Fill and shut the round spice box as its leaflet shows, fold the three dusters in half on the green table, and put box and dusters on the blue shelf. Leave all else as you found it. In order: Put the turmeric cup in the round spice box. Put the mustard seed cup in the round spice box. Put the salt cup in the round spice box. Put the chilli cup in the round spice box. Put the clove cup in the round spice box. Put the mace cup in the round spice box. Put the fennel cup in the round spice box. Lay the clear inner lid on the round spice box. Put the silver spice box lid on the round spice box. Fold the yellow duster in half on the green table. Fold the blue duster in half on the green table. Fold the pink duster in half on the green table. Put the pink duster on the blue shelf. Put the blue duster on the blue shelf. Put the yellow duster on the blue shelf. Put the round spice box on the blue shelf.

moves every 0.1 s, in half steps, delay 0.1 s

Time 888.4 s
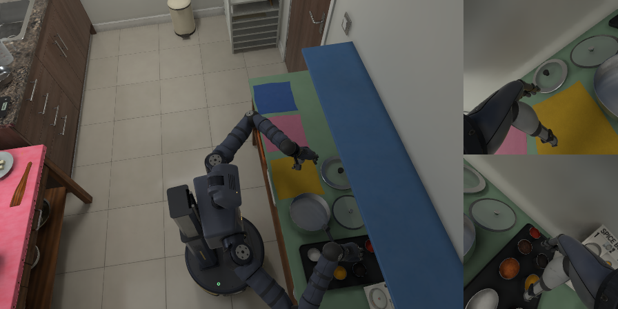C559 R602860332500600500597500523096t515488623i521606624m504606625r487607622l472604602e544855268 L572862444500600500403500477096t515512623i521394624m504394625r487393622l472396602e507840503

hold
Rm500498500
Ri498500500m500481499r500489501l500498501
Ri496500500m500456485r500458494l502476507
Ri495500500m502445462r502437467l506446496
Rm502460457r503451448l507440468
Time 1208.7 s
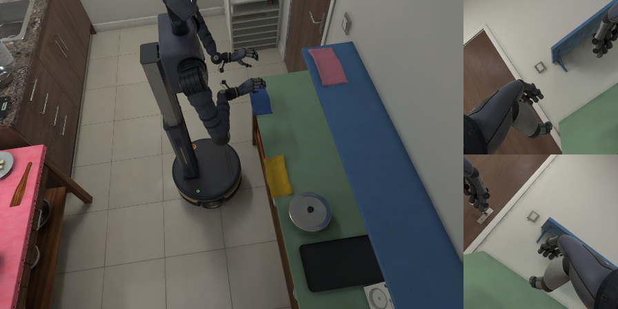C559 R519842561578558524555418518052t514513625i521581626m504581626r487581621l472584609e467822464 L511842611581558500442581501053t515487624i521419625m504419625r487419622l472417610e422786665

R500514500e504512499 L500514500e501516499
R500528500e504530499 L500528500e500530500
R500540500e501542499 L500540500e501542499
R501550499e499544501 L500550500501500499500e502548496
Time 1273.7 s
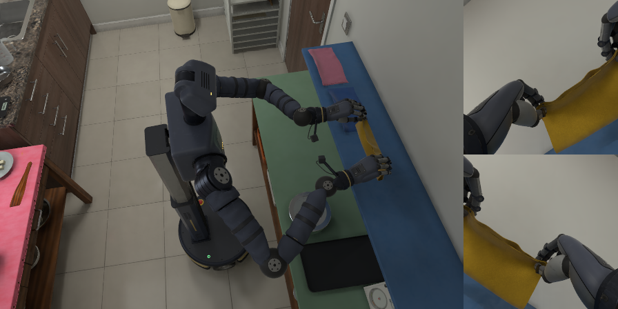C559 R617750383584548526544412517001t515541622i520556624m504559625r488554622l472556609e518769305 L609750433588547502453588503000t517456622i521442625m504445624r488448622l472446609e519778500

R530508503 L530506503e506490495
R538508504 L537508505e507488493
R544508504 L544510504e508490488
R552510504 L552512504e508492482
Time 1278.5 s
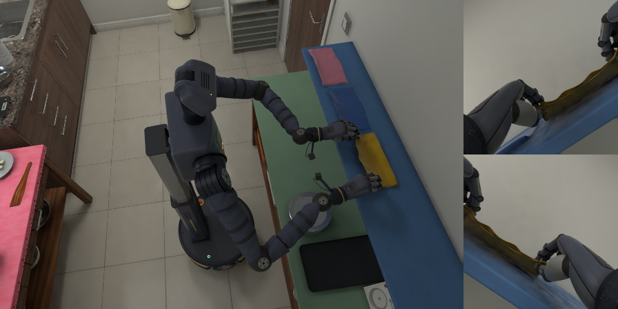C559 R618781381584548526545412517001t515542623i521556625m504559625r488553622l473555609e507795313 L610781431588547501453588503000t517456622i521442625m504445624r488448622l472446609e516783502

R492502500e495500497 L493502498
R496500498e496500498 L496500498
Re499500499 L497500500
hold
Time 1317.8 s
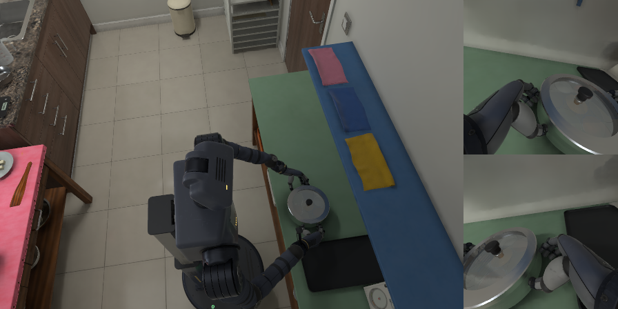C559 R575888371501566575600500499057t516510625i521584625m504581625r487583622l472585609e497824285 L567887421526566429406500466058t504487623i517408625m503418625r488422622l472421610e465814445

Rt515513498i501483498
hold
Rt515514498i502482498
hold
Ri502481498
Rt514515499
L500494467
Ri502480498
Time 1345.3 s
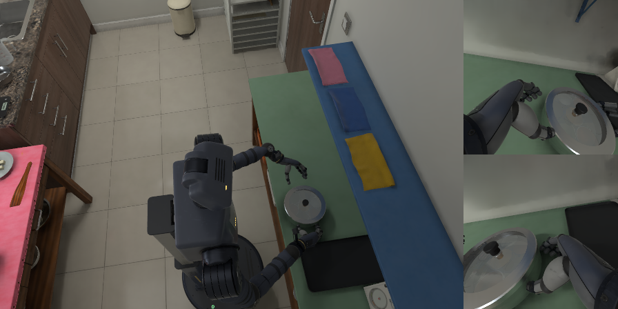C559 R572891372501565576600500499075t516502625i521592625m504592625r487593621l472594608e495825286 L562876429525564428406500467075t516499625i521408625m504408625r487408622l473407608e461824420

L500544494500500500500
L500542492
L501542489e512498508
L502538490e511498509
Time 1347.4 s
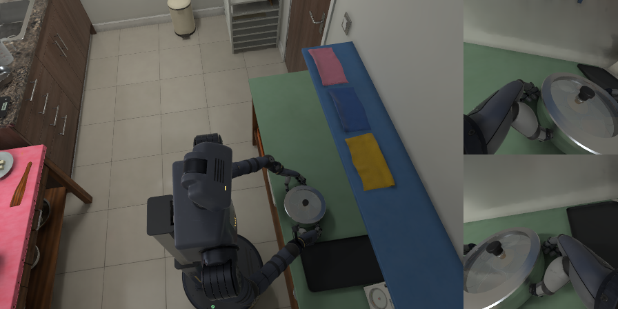C559 R571891374501565576600500499078t509501623i519596625m504592625r487593621l472594608e495825289 L563891422526565429406500466077t510500624i518406625m504408625r487408622l473407608e466825417

R494502535t512502502 L506504473t508497501i503504501
R494500535t513503502i504493501 L507504472t510497501
Rt510506502i503495501r500495500l500497501 L507504472t511497501i504505501
R494500535t507511502i502493502m500498500 L507504469t512496501i504506501
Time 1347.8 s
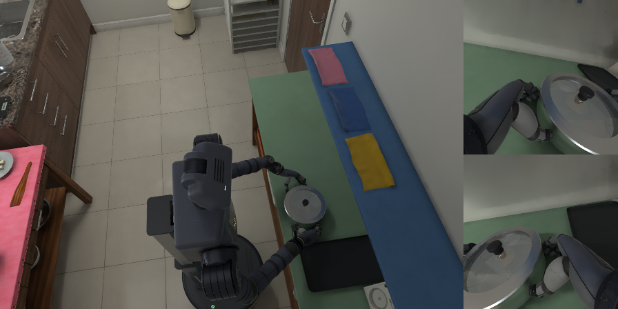C559 R571891375502566576600500498082t509498624i519598624m504592625r487593621l472593608e494825290 L563890422526566429406500465078t510500623i518405624m504408625r487408622l473407608e465825417

Lt513496502i505506502
R495500534t508510502 Lt514496502i505507502
R497498535 L507504469t515496502i505508502
L509502468i506506501
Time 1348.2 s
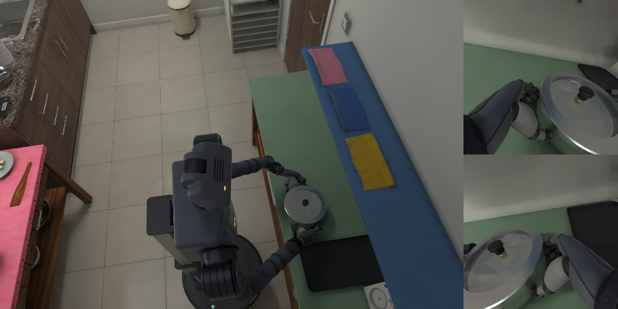C559 R571891375502566575600500498082t506498623i517599625m504592625r487588621l472591609e494825291 L563890422526566429406500465077t510499624i518405625m504408625r487408622l473407608e465825417

R495494534t509510502 L508498466t508495501i504504501m500501500
R495490534 L508496466t506491501i503506501m500502500
R495486534 L508490466t506487501i503509501m500503500
R494480532 L508486466t507489501i504509502
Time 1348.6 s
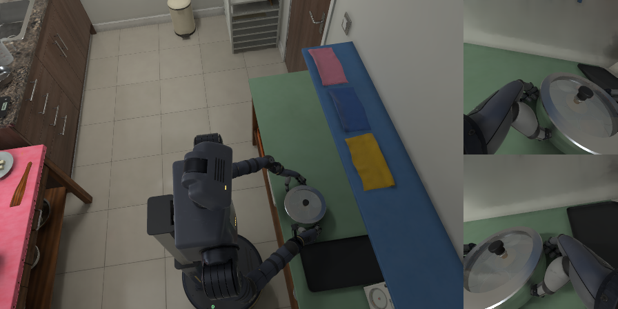C559 R571890375502566575600500497082t505500623i516600624m503593625r487588621l472591609e493825291 L563890421526566429406500465075t507497624i516403624m504409625r487408622l473407608e464825417

R493474531 L506482465t509493501m501502500
R491468529i505490502 L503478465t510496501i505509502m501502500
R490466531 L501478462t510498501i505509501m501502500
R488470529 L501480462t510499501m501502500
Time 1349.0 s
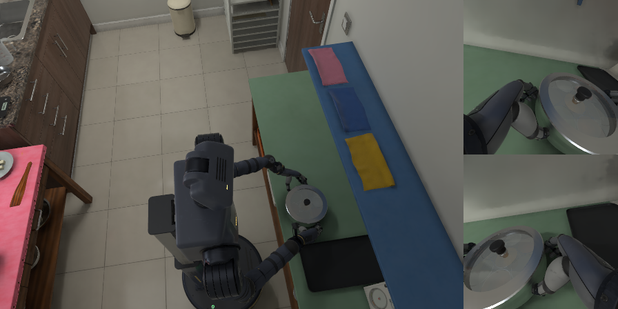C559 R572888375503566575600500496082t504502623i516602624m503595625r487588621l472591609e490826291 L564886420527566430407500464075t505494624i516401624m503408625r487408622l473407608e461825416

R488474529 L502484460t510500501i505508501m501501500
R490476531 L502488460
R491478532 L502490460t511501501
R491480532
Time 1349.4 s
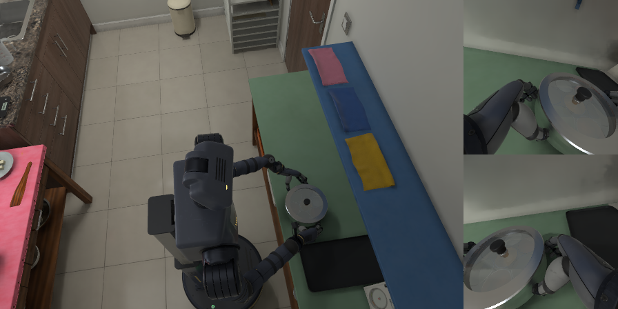C559 R571885375503567575600500496082t503502623i516602623m502596625r487588621l472591609e488826290 L563884420527566430407500464077t504496623i515400623m502407624r487408622l473407608e459825416

R490482533 L503494465
Lt511500502m502502501
L503498465t511500502i506508503
Lt511500502
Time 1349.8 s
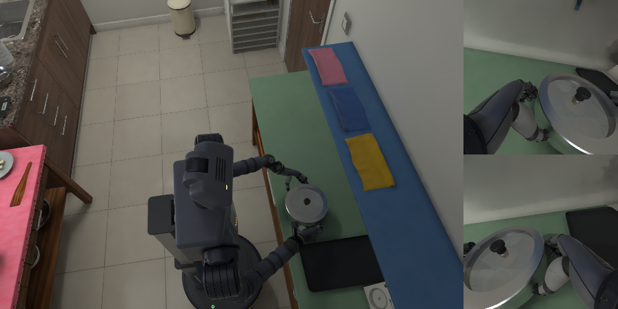C559 R571884375503567575600500496082t503502623i515603623m502596625r487588621l472591609e488826290 L563883419527566430407500464080t504498623i515399623m502406625r487408622l473407608e459825416

Li506509503
R490484533 L503496465t511494501i506512502m502505500
R490480533 L502492463t511489501i506515502m502506500
R487474533 L501486462t511485501i506517502m502507500
R486470532 L499482460t510488502i506515503
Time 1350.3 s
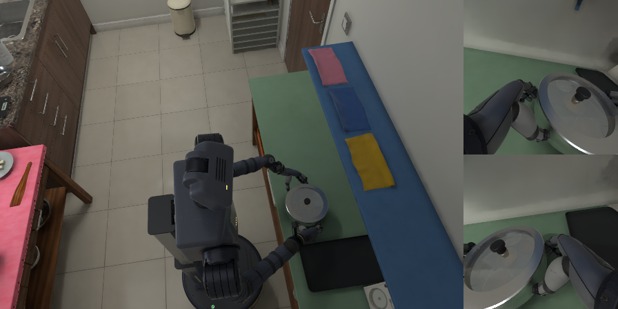C559 R571883375503567575600500496082t503502623i515603623m502596625r487588621l472591609e487826290 L563882419527566430407500463080t504497623i515399623m502405625r487408622l473407608e458825415

R484466530 L497478460t511492502i506514503m502506501
R484462530 L497474460t511494502i506512503m502505501
R483458529 L495468459t511495502
R481454527 L495464459
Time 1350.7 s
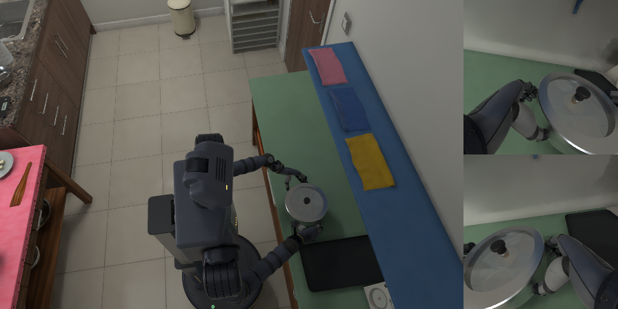C559 R570879374503567574600500496082t503503623i515603623m502597625r487588621l472591609e484826289 L562877418527566430407500463080t504497623i515398623m502405625r487408622l473407608e455825415

R481448527 L492460459t511493502i506513503
R480444526 L492456459t511491502i506514503
R480442526 L492452459t511490501i506515503m502507500
R479440524 L492450459t511489501i506516503
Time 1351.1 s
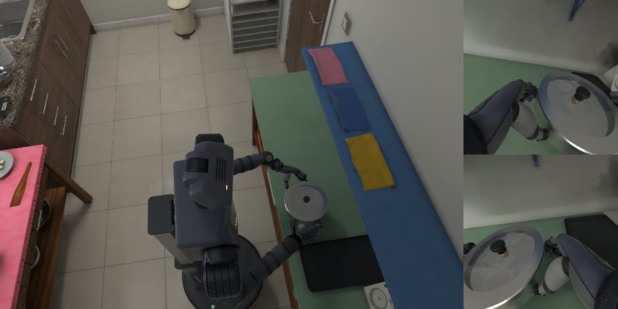C559 R567869373504567574600500496082t503503623i515603623m502597625r487588621l472591609e480827287 L560868417527566430407500463080t504496623i515398623m502404625r487408622l473407608e450824415

R480438523 L492448459
R483436523 L495446459t511491502
R484438525 L497446460t511492502i506515503m502506501
R484438525 L498448459t511494502i506514503
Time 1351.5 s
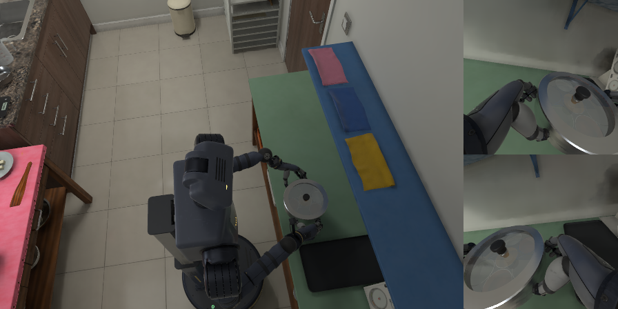C559 R566859371504567574600500495082t503503623i515603623m502596625r487588621l472591609e477827285 L558858415527566430407500463080t504496623i515398623m502404625r487408622l473407608e446823416

R486438523 L499446460t511493502
R486438523 L499446460t511492501i506515503m502507500
R487438525 L499446463t511490501i506516503
R489438523 L501446462t511489501
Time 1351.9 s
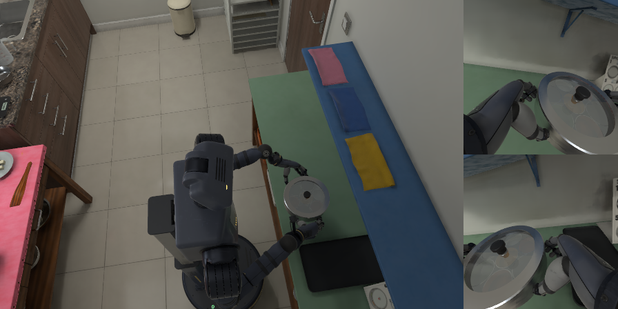C559 R565848370504567574600500495082t502503623i515603623m502597625r487588621l472591609e476827285 L558848414527566430407500463080t504496623i515398623m502404625r487408622l473407608e445823417

R489438523 L502446463t511491502i506515503
R490440522 L502446463t511493502i506514503
R490440522 L503444465t511495502m502506501
R490438522 L502444466t511494502
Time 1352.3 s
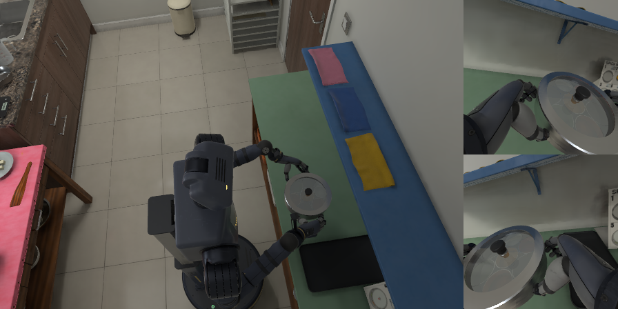C559 R565838369504567574600500495082t502503623i515603623m502596625r487588621l472591609e478827285 L558837413527566430407500463080t504496623i514398623m502404625r487408622l473407608e446823418

R490438522 L501444465t511493502
R490440522 L501446465t511491501i506515503m502507500
R489440521 L501446465t511489501i506516503
R489440521 L502444466
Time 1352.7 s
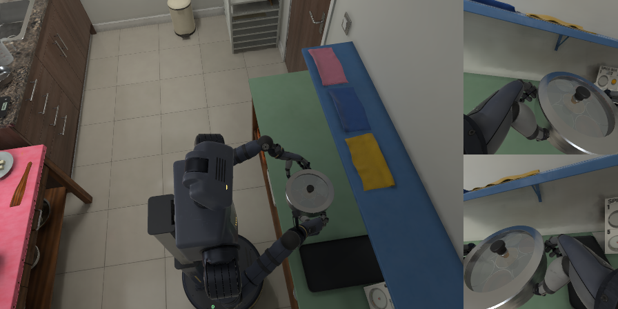C559 R566827368504567574600500495082t502503623i515603623m502596625r487588621l472591609e481827286 L558826412527566430407500463080t504496623i514398623m502404625r487408622l473407608e449823421

R489440521 L502444466t511491502
R489440521 L502444466t511493502i506515503
R489440521 L500444467t511494502i506514503m502506501
R489440521 L500444467
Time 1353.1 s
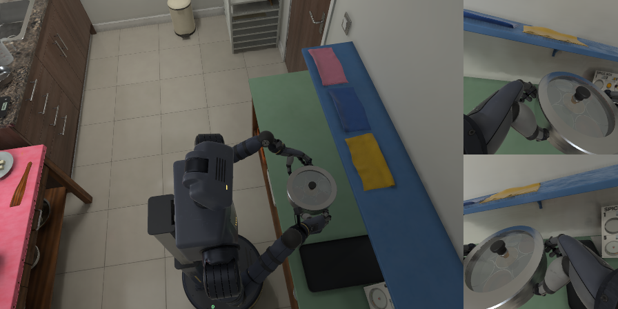C559 R566816366504566575600500495082t502503623i515603623m502597625r487588621l472591609e485826289 L558815411527566430407500463080t504496623i515398623m502404625r487408622l473407608e453822424

R489440521 L500446467t511492502i506515503
R489440521 L500446467t511490501m502507500
R488442519 L499444466t511489501i506516503
R488442519 L498444467
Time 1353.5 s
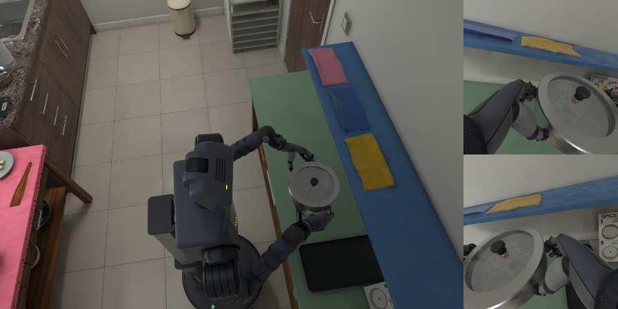C559 R566804365504566575600500495082t502503623i515603623m502597625r487588621l472591609e492826292 L558804410527566430407499463079t504496623i514398623m502404625r487408622l473407608e460822429

R489442518 L499444469t511491502i506515503
R490442519 L499444469t511493502
R490442519 L499446469t511494502i506514503m502506501
R489442518 L499446469
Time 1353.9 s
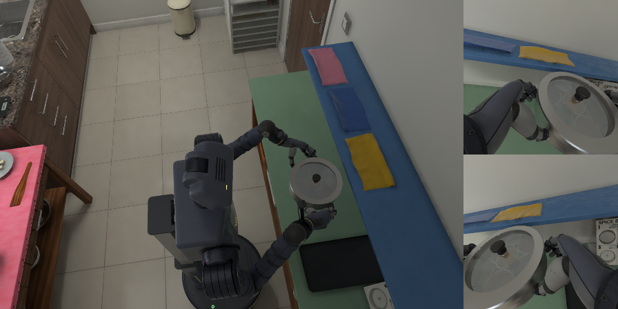C559 R566793364504566575600500495082t502503623i515603623m502596625r487588621l472591609e500824297 L558793408527566430407499463080t504496623i515398623m502404625r487408622l473407608e468820434

R489442518 L499446469t511493502
R488446519 L498448467t511491502i506515503m502507500
R488450519 L499454469
R488454519 L497458470t511489501i506516503
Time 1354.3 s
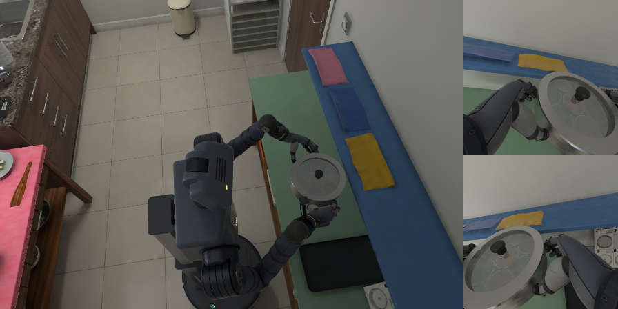C559 R566783363504566575600500495082t502503623i515603623m502597625r487588621l472591609e508820301 L559782407527566430407499463080t503496623i515398623m502404625r487408622l473407608e477816439

R488460519 L497462470
R488464519 L497466470
R489468521 L497472470t511491502i506515503
R489474521 L499476472t512493502
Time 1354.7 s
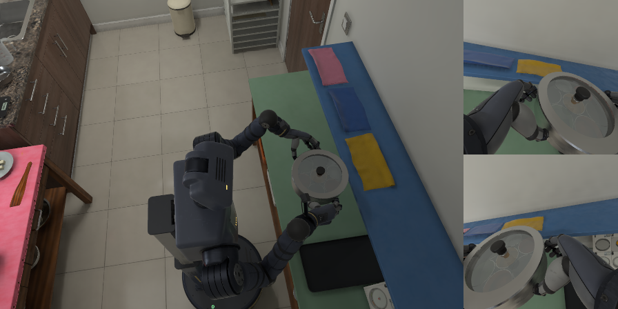C559 R566776363504566575600500495082t502503623i515603623m502597625r487588621l472591609e514817305 L559775407527566430407499463079t503496623i514398623m502404625r487408622l473407608e484813442

R489478521 L497482473t512494502i506514503m502506501
R489482521 L497486473
R487488522
hold
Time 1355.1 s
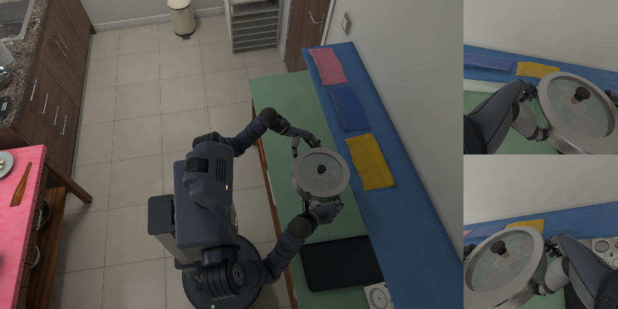C559 R566772362504566575600500495082t502503623i515603623m502597625r487588621l472591609e516815306 L559772406527566430407499463080t503496623i514398623m502404625r487408622l473407608e486811443

hold
hold
R492496521 L500498473
R495496518 L503498470
R499496514 L506498468
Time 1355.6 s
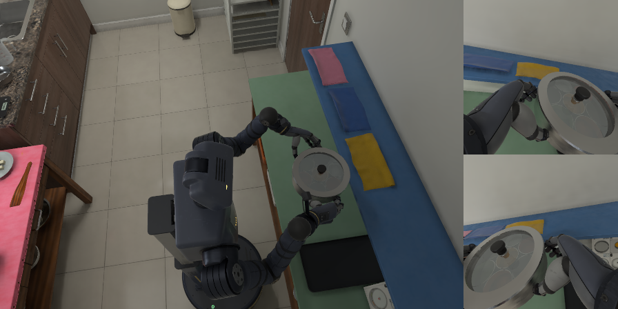C559 R566772362504566575600500495082t502503623i515603623m502597625r487588621l472591609e516815306 L559771406527566430407499463080t503496623i514398623m502404625r487408622l473407608e487811443

R504496513 L510498464
R507496510 L515498463t511492502
R509494508 L518498460i506515503m502507500
R514494504 L521498457
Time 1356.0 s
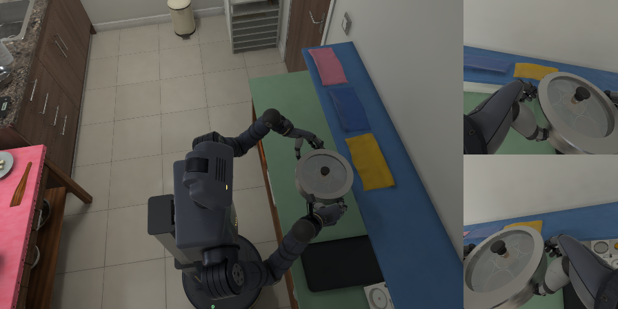C559 R570772359504566575600500495082t502503623i515603623m502597625r487588621l472591609e518815304 L562771404527566430407499463080t503496623i514398623m502404625r487408622l473407608e490811442

R517496501 L522498456t511491502
R518498500 L522498456
R520496498 L524498457t511490501i506516503
R520496498 L524498457t511490501
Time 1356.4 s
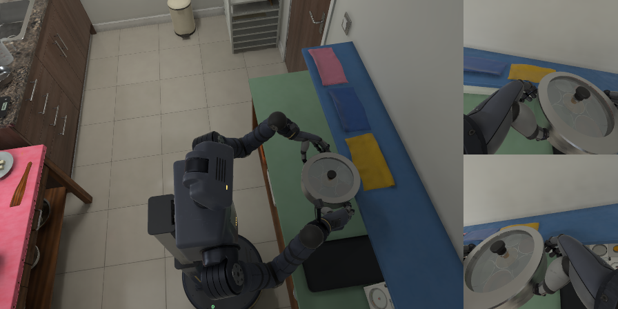C559 R576773355503566575600500496082t502503623i515603623m502596625r487588621l472591609e520814302 L568771399527566430407499464079t504496623i514398623m502404625r487408622l473407608e494810440

R520496498 L524498457
R520494498 L524498457t510491502
R520494498 L524496457t510493502i506515503
R519496497 L522496459i506514503
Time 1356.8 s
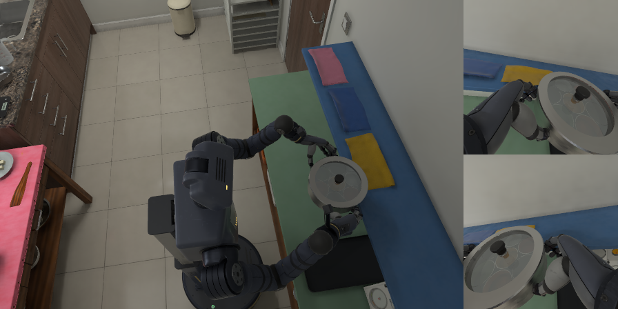C559 R582773351503566575600500496082t502502623i515602623m502596625r487588621l472591609e523813299 L574772395527565429407499464079t505496624i515398623m502404625r487408622l473407608e499809438

R519496497 L522496459t510492501i506515503
R521494497 L522498459t510488501i506516503m502507500
R521494497 L525496459t510487501i506517503m502508500
R521496497 L525496459t509489501
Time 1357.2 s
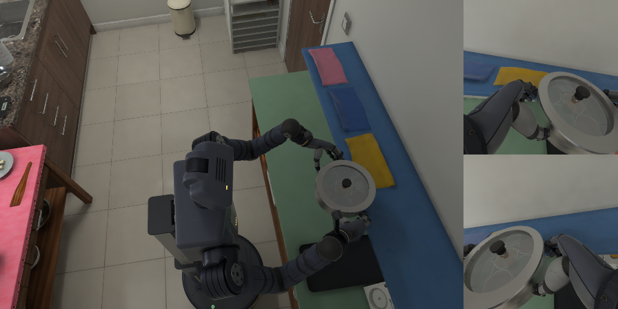C559 R588773346502565576600501496082t503502623i516602623m502595625r487588621l472591609e525812296 L579772391527565429407499464079t506495624i515398623m502404625r487408622l473407608e503808435

R521496497 L522496459t509490501i506516503m502507500
R521494497 L522498459t509491501i506515503
R520494498 L522496459t509492501
R520494498 L522494459t509493501
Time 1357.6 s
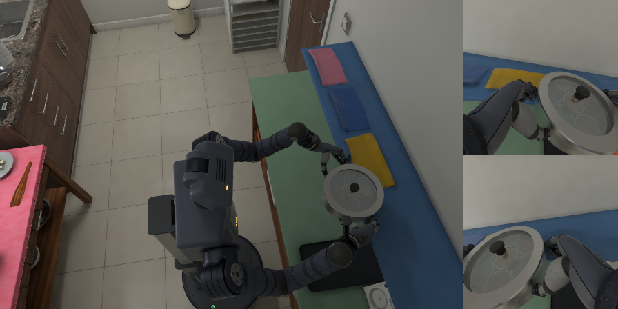C559 R594773342502565576600501497082t503501623i516602624m503595625r487588621l472591609e528810294 L585772386527565429407499464079t506496624i515398623m502404625r487408622l473407608e508807432

R521494497 L522496459i506514503m502506501
R521494497 L522496459t509494501
R521496497 L522496459t508494501
R521494497 L522496459
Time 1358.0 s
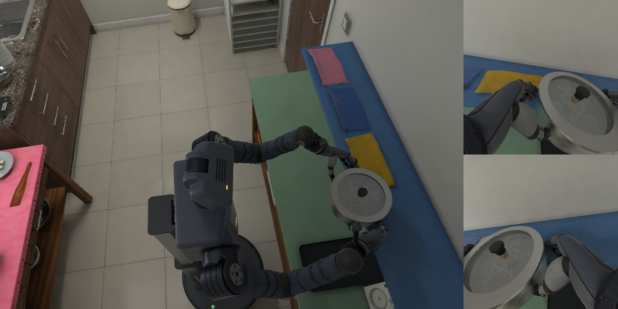C559 R601773338502565576600501497082t503501623i516601624m503595625r487588621l472591609e530808291 L591772382527565429407499464079t507496624i516398623m503404625r487408622l473407608e512806429

R521494497 L521496457
R520494498 L521496457
R520494498 L522494459
R521494497 L522494459
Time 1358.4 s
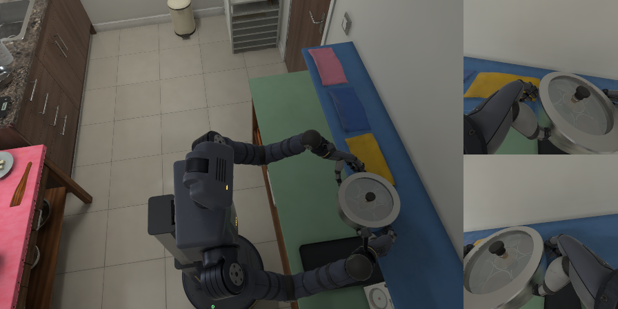C559 R607773333502565576600501497082t503501623i516601624m503594625r487588621l472591609e533806289 L597772378527565429407499464079t508496624i516398623m503405625r487408622l473407608e516804425

R521494497 L522496459
R521494497 L521494457
R523494498 L521494457
R523494498 L519494459
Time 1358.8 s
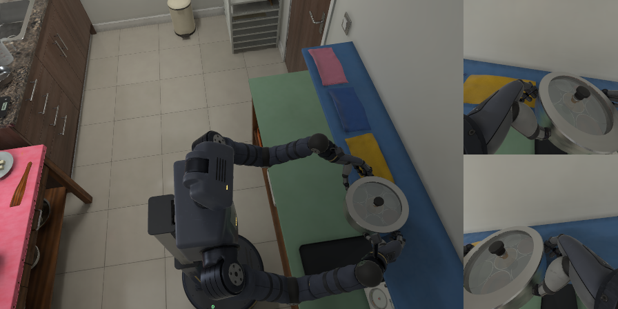C559 R613773329502565576600501497082t503501623i516601624m503594625r487588621l472591609e536804287 L603772373527565429407499464079t508496624i516398623m503405625r487408622l473407608e519802422

R523494498 L519494459
R521492497 L521494457
R520492498 L521494457t506495501
R523494498 L521494457
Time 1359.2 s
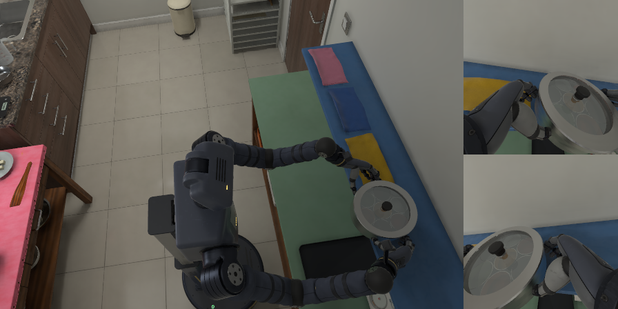C559 R619774324502565576600501497082t503500623i517600624m503594625r487588621l472591609e538801284 L609772369527565429407499464078t509495624i516398623m503405625r487408622l473407608e523800418

R523494498 L521494457i505513503
R521494500 L521494457
R521494500 L521494457t506494501i505514503
R523492501 L521496457t506493501
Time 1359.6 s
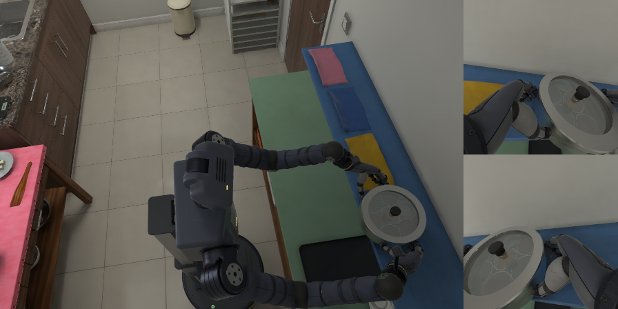C559 R625774320502565576600501497082t502500623i517600624m503594625r487588621l472591609e541798282 L614772365527565429407499464078t509495624i516398623m503405625r487408622l473407608e526797415

R523494501 L521494457t506492501i505515503
R523496501 L521494457t506491501m501507500
R524496503 L521496460i505516503
R524496503 L521496460
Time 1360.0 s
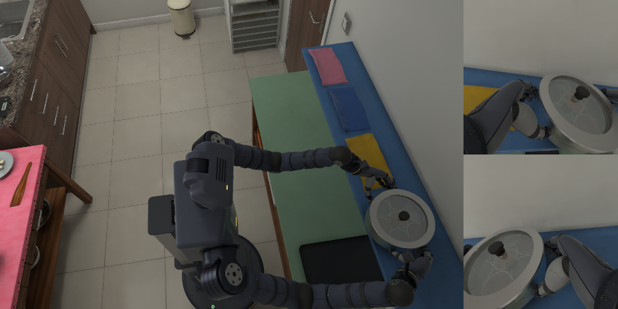C559 R631775316501565576600501498082t502500623i517600624m504593625r487588621l472591609e544794281 L620772361527566430407499464077t509494625i515398623m502404625r487408622l473407608e529795411

R524494503 L522496459t506490500
R524496503 L522498459m502507500
R525496504 L521496457t506491500
R522496504 L519498459t506493500
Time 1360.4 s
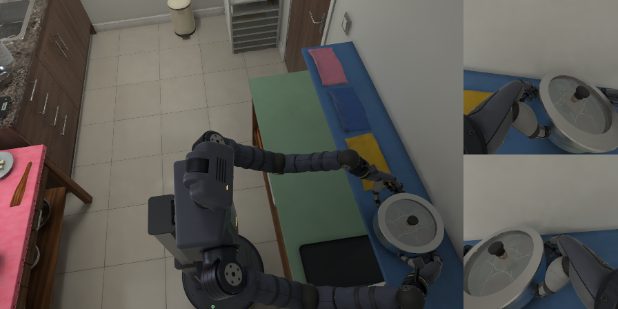C559 R638776312501565576600501498082t501500623i517600624m504593625r487588621l472591609e547790279 L627773357527565429407499464076t509493624i515398623m502404625r487408622l473407608e532792408

R519496507 L516498461t506496500i505514502m502506500
R512500513 L509500465t506498501i505513502
R503504519 L503504468t505500501i505512502m502505500
R497504524 L498506467t505501501i505511503
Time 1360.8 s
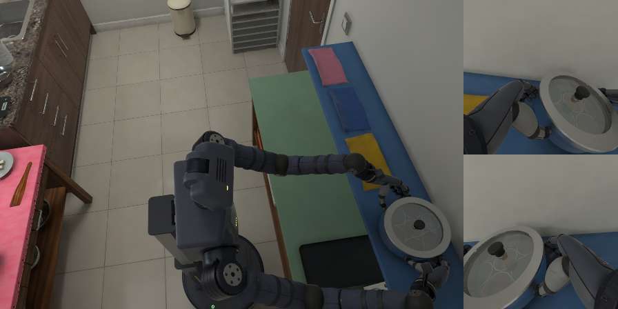C559 R642777310502565576600500498081t501500623i517600624m504593625r487588621l472591609e548787279 L631775355527566430407499463077t510494624i516399623m502405625r487408622l473407608e533790406

R493504528 L495506467m502504500
R491500532 L493502466
R491498532 L492500467t506495501i506514503m502505501
R490498533 L492498467t506491501i506516503m502507501
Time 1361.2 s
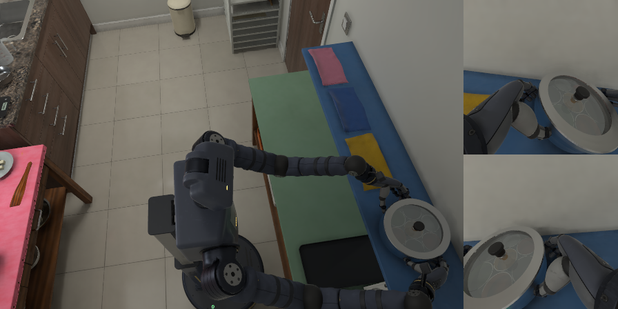C559 R642779310503566575600500496082t500501623i516601624m503594625r487588621l472591609e547788279 L631777354528566430407499463079t509495624i515398623m502404625r487408622l473407608e532791405

R490500533 L493500466t506490501
R491502535 L493500466t506490500i506517503
R492504534 L492500464
R492506534 L495502464
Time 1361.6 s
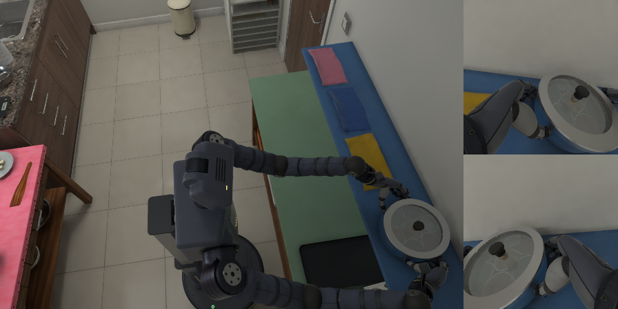C559 R642779310503566575600500496082t500501623i516601624m503595625r487588621l472591609e547789279 L631778354527566430407499463078t509494624i515397623m502404625r487408622l473407608e532791405

R492506534 L495502464t506493501i506516503
R491508535 L494502463t506496501i506515503m502507500
R491510535 L494502463t506498501i506514503m503506500
R492510534 L494502463t506498501
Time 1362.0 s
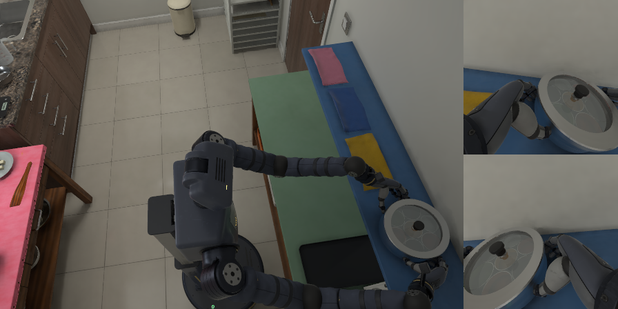C559 R642780310502566575600500497083t501501623i516602624m503595625r487588621l472591609e547789279 L631779354527566430407499463079t509494624i514396623m501403625r487408622l473407608e532792405

Lt506498501
R492508534
L494498463t506496501
R491508535 Lt506495501i506516503m503507501
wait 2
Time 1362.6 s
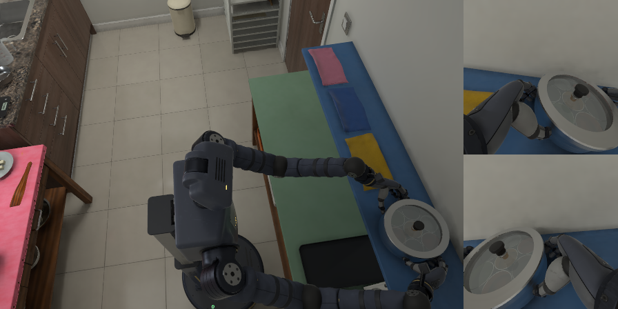C559 R642780310502566575600500497083t502501623i516602624m503595625r487588621l472591609e547789279 L631780354528566430407499463080t509495624i514396622m501403625r487408622l473407608e532792405

R494508529 L493496468t506495501
R496506522 L491496475e502496509
R496506514 L492496483e502494520
R497504508 L492494491e500494521
R497500500 L492492500e500496521
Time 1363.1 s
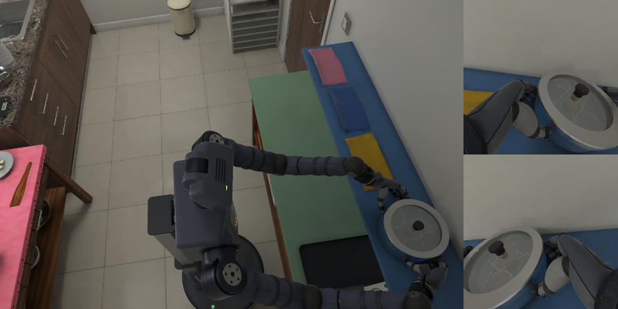C559 R642781310501565576600500498082t505500623i519601624m504593625r487588621l472591609e547789278 L631780355527565429407499464079t512495624i516397623m503404625r487408622l473407608e532791409

R500498492 L491490505i505514503e500494527
R502496485 L491490511t502497500m500505500r500507500l500503501e500494530
R502492482 L493490517t501500500i503508502m500502500l500505501e500492530
R502490482t505507501i500496501r500504500l500503499 L495492518t500508500i502502501m500498500r500498500l500498499e500492527
